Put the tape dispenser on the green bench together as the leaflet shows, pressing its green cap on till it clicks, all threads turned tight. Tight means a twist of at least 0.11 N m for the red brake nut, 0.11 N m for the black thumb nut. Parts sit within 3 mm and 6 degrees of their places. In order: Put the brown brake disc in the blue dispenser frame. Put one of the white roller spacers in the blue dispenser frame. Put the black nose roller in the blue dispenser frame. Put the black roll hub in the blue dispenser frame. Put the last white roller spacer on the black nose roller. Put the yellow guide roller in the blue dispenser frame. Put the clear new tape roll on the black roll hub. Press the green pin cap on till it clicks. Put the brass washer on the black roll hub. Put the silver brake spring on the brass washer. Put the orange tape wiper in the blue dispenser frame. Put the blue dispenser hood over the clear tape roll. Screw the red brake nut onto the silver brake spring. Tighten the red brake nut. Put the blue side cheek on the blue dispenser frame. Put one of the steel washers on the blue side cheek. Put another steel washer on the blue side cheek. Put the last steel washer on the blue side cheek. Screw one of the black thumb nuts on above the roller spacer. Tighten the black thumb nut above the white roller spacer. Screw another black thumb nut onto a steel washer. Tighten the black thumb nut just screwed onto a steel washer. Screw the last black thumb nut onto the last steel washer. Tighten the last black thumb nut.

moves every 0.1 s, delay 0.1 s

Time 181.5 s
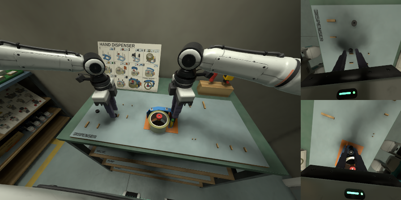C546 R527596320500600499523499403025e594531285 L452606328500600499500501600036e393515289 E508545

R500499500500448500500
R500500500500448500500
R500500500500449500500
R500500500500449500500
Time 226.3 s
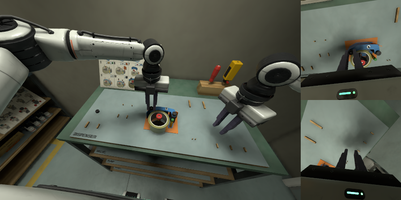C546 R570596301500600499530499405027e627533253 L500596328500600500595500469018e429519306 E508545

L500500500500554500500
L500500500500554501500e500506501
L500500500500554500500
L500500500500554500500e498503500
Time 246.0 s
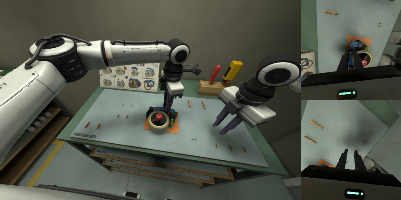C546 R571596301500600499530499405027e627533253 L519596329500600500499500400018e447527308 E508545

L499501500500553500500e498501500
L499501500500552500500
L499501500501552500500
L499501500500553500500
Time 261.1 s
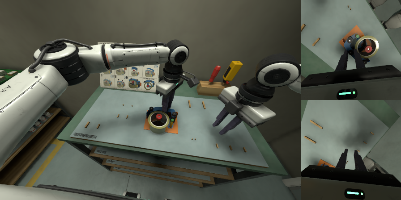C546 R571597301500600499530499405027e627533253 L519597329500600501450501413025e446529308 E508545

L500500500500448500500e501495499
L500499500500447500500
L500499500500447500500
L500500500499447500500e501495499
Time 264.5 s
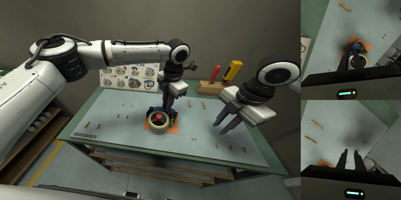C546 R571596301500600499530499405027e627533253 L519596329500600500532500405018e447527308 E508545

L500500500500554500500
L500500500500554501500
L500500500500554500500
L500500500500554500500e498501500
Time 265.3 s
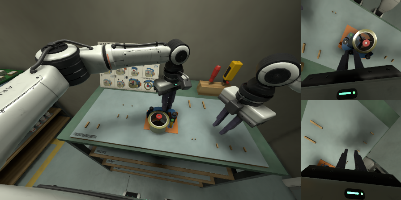C546 R571596301500600499530499405027e627533253 L519596329500600500406500465019e447530308 E508545

L499500500500552500500
L499500500500536500500
L499500500500518500500
L499500499500508500500
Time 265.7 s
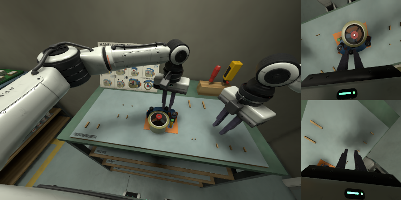C546 R570596301500600499530499405027e627533253 L519597329500600500407500536019e447531308 E508545

L499500500500504500500
L499500500500503500500
hold
hold
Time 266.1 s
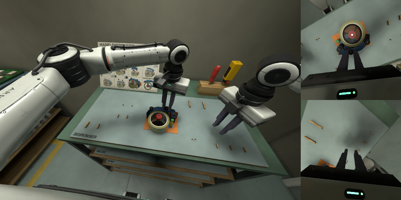C546 R570596301500600499530499405027e627533253 L519597329501600500409501542019e446531308 E508545

L499500500500501501510
L499500500500501501508
hold
L499500500500500500500
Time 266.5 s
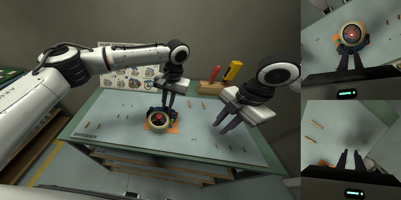C546 R571596301500600499530499405027e627533253 L519597329500600500409500542019e447531308 E508545

hold
hold
L500496499
L500489499
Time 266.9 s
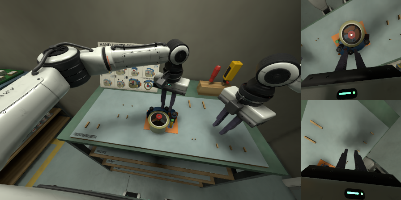C546 R571596301500600499530499405027e627533253 L519596329500600500409500542027e446531308 E508545

L496481501500497500500e497487499
L489475502500492500500e491484499
L478475503500484500520e479486499
L466481505500476500500e468490499
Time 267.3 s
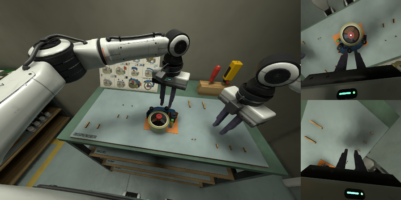C546 R570596301500600499530499405027e627533253 L515587329500600500406500534027e441525308 E508545

L459487506499471500500e463493498
L456490507499469500500e462494496
L456490507500468500500
L456490506500468501500
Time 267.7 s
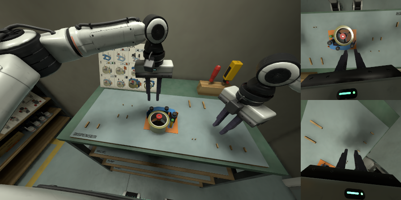C546 R571596301500600499530499405027e627533253 L500582332501600500400501496027e429522306 E508545

L458492506499470501500
L463494506499474500500
L472498504500480500500
L484501502500488501500
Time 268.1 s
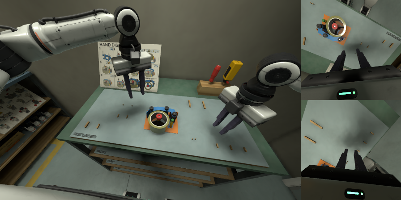C546 R571596301500600499530499405027e627533253 L480578334501600501414501449047e411522302 E508545

L493502501499495501500
hold
hold
hold
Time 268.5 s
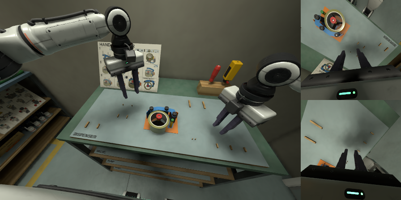C546 R571596301500600499530499405027e627533253 L477579335500600500418500442047e410522301 E508545

hold
hold
hold
hold
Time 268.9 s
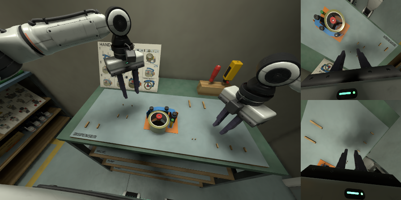C546 R571596301500600499530499405027e627533253 L477579335500600500418500443047e410522301 E508545

hold
hold
hold
hold
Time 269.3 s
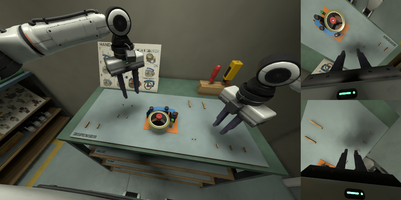C546 R571596301500600499530499405027e627533253 L477579335500600500418500443047e410522301 E508545

done
